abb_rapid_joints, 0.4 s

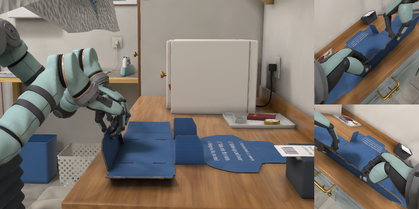R joints 39 25 -28 121 63 -109 89, 471 -50 60, -3 34 -94, 99 11 1, 0, tips 13 28 103, 17 37 102, 4 38 103. L joints 37 27 -27 126 66 -115 89, 448 73 56, -3 -26 -97, -99 15 0, 5, tips 15 -45 100, 17 -64 105, 3 -61 105. Torso joints 233. Base. Camera 645 -1000 298, -7 98 -17, 100 7 0
T_ROB_R: MoveAbsJ [39.1,25.4,-27.9,121.0,63.2,-108.9,89.2], vmax, fine, tool0;
T_ROB_R: g_MoveTo 0.0;
T_ROB_R: Set_thumb [12.8,27.7,103.0];
T_ROB_R: Set_index [17.1,36.6,101.9];
T_ROB_R: Set_middle [4.2,38.3,103.3];
T_ROB_L: MoveAbsJ [36.6,27.4,-27.4,126.3,66.1,-115.4,89.3], vmax, fine, tool0;
T_ROB_L: g_MoveTo 4.9;
T_ROB_L: Set_thumb [14.9,-44.7,99.8];
T_ROB_L: Set_index [17.3,-63.6,105.4];
T_ROB_L: Set_middle [2.9,-60.8,105.4];
Set_torso [232.6];
Set_base [0.0,0.0,0.0];

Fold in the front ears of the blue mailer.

T_ROB_R: MoveAbsJ [39.1,25.2,-28.0,120.6,63.2,-108.7,89.1], vmax, fine, tool0;
T_ROB_R: g_MoveTo 0.3;
T_ROB_R: Set_thumb [16.6,59.4,85.5];
T_ROB_R: Set_index [15.8,24.1,94.1];
T_ROB_R: Set_middle [4.2,27.3,96.4];
T_ROB_L: MoveAbsJ [36.6,26.5,-26.7,123.9,65.3,-114.0,86.8], vmax, fine, tool0;
T_ROB_L: g_MoveTo 0.0;
T_ROB_L: Set_thumb [17.3,-68.6,81.8];
T_ROB_L: Set_index [17.1,-45.1,100.7];
T_ROB_L: Set_middle [3.6,-45.0,99.5];
Set_base [-0.1,0.2,0.0];
